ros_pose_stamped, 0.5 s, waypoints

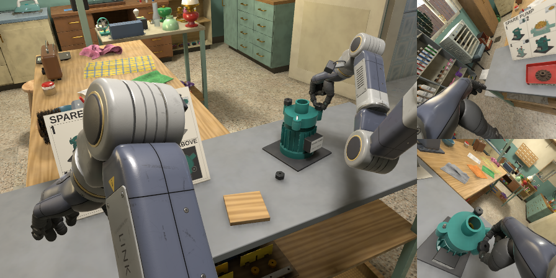R 382 -578 181, 0 0 -100, 86 -51 0, 9, tips 13 30 124, 16 64 125, 7 44 64, -10 41 57, -22 41 52. L 513 240 329, 0 0 -100, -100 -3 0, 96, tips 15 12 123, 21 -106 124, 4 -106 125, -13 -107 122, -28 -104 102. Base. Camera 224 432 667, 42 -73 -53, -88 -47 -4
right_pose: {position: {x: 0.3824, y: -0.5778, z: 0.1808}, orientation: {x: -0.868, y: -0.497, z: 0.000, w: 0.000}}
right_gripper: {position: 0.0088}
right_thumb: {thumb_x: 0.0132, thumb_y: 0.0299, thumb_z: 0.1238}
right_index: {index_x: 0.0163, index_y: 0.0636, index_z: 0.1250}
right_middle: {middle_x: 0.0069, middle_y: 0.0438, middle_z: 0.0639}
right_ring: {ring_x: -0.0097, ring_y: 0.0411, ring_z: 0.0574}
right_little: {little_x: -0.0216, little_y: 0.0411, little_z: 0.0521}
left_pose: {position: {x: 0.5132, y: 0.2397, z: 0.3290}, orientation: {x: 0.718, y: -0.696, z: -0.002, w: 0.001}}
left_gripper: {position: 0.0960}
left_thumb: {thumb_x: 0.0151, thumb_y: 0.0120, thumb_z: 0.1231}
left_index: {index_x: 0.0211, index_y: -0.1057, index_z: 0.1242}
left_middle: {middle_x: 0.0040, middle_y: -0.1062, middle_z: 0.1253}
left_ring: {ring_x: -0.0125, ring_y: -0.1069, ring_z: 0.1215}
left_little: {little_x: -0.0281, little_y: -0.1044, little_z: 0.1022}
base: {forward: 0.0000, left: 0.0000, turn_left: 0.000}

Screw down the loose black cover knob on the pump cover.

right_pose: {position: {x: 0.3824, y: -0.5778, z: 0.1808}, orientation: {x: -0.990, y: -0.138, z: -0.001, w: -0.001}}
right_gripper: {position: 0.0000}
right_thumb: {thumb_x: 0.0206, thumb_y: 0.0657, thumb_z: 0.1068}
right_index: {index_x: 0.0220, index_y: 0.0282, index_z: 0.1072}
right_middle: {middle_x: 0.0069, middle_y: 0.0446, middle_z: 0.0631}
right_ring: {ring_x: -0.0097, ring_y: 0.0418, ring_z: 0.0562}
right_little: {little_x: -0.0214, little_y: 0.0418, little_z: 0.0509}
left_pose: {position: {x: 0.5134, y: 0.2400, z: 0.3288}, orientation: {x: 0.717, y: -0.697, z: -0.001, w: 0.001}}
base: {forward: -0.0001, left: 0.0001, turn_left: 0.000}
